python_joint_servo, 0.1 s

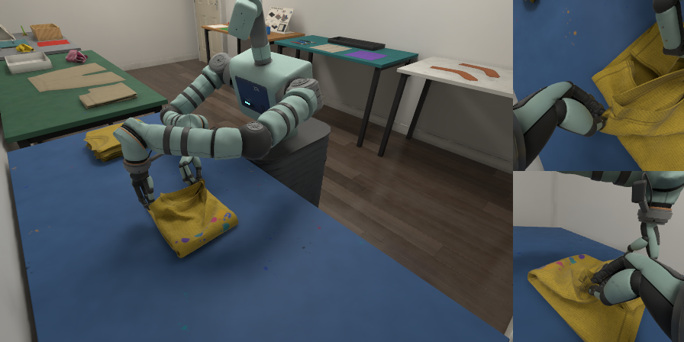R joints 71 20 -57 106 41 -68 103, 489 172 70, 0 63 -78, 93 29 24, 0, tips 14 39 102, 19 49 106, 4 45 105. L joints 93 43 -63 67 114 -106 -4, 638 178 67, 0 57 -82, -21 81 55, 0, tips 11 -37 102, 17 -45 105, 5 -45 104. Torso joints 150. Base. Camera 780 802 582, -52 -63 -57, -77 64 0
right.servo_j([1.231, 0.348, -0.999, 1.843, 0.710, -1.195, 1.802])
right.gripper.move(0.000)
right.move_thumb(0.014, 0.039, 0.102)
right.move_index(0.019, 0.049, 0.106)
right.move_middle(0.004, 0.045, 0.105)
left.servo_j([1.616, 0.751, -1.104, 1.167, 1.992, -1.853, -0.075])
left.gripper.move(0.000)
left.move_thumb(0.011, -0.037, 0.102)
left.move_index(0.017, -0.045, 0.105)
left.move_middle(0.005, -0.045, 0.104)
torso.move(0.150)
base.move(0.000, 0.000, 0.000)

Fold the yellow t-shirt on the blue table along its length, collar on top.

right.servo_j([1.177, 0.366, -1.000, 1.857, 0.639, -1.112, 1.798])
right.move_thumb(0.016, 0.062, 0.089)
right.move_index(0.017, 0.029, 0.096)
right.move_middle(0.004, 0.036, 0.100)
left.servo_j([1.625, 0.717, -1.137, 1.150, 1.964, -1.869, -0.050])
left.move_thumb(0.016, -0.060, 0.089)
left.move_index(0.016, -0.027, 0.095)
left.move_middle(0.004, -0.037, 0.100)
